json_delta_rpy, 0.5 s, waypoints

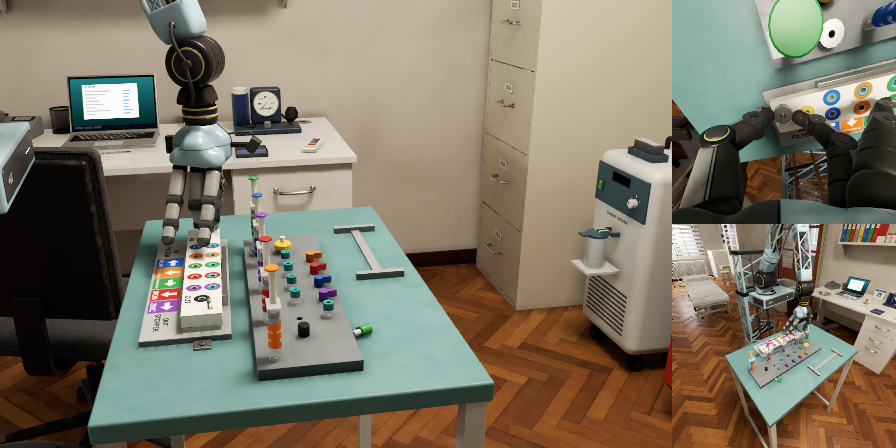R 487 -49 62, 0 1 -100, -40 -92 -1, 23, tips 0 -25 176, 30 119 162, 0 21 178, -30 119 162. Camera 395 -1228 466, 25 91 -34, 96 -27 -1

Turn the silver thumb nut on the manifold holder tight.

{"arm": {"position": {"x": 0.3, "y": 1.5, "z": 0.0}, "rotation": {"roll": -0.1, "pitch": 0.1, "yaw": -60.5}, "grip": 0.05, "thumb": {"thumb_x": 0.0, "thumb_y": 12.4, "thumb_z": -4.5}, "index": {"index_x": 0.0, "index_y": -11.4, "index_z": 8.6}, "middle": {"middle_x": 0.0, "middle_y": -16.2, "middle_z": -6.2}, "ring": {"ring_x": 0.0, "ring_y": -9.5, "ring_z": 7.4}}}
